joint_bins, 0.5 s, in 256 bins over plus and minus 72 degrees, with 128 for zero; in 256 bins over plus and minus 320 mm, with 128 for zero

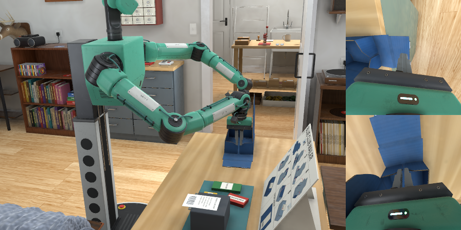R joints 56 18 -60 78 54 -98 -38, 654 -91 893, 1 0 -100, -100 5 -1, 7. L joints 85 40 -111 76 113 -58 8, 656 242 876, -6 -34 -94, 30 89 -34, 0. Torso joints 703. Base. Camera 686 -1646 1563, -20 92 -32, 98 20 -4

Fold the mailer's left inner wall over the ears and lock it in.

128 128 128 128 128 128 128 23 108 131 143 110 152 131 117 0 128 128 128 128
